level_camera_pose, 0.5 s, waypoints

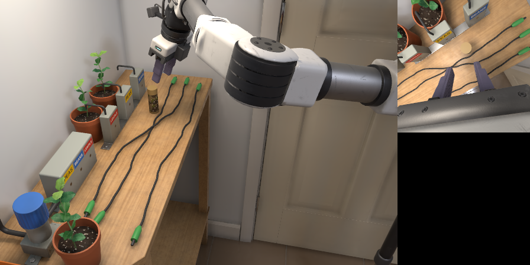R -96 484 892, -29 94 17, 53 1 85, 40. Camera 626, 0 60 80, 100 0 0
R476621473471594517553501585040

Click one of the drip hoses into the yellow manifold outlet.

R472625478470594517553501585040
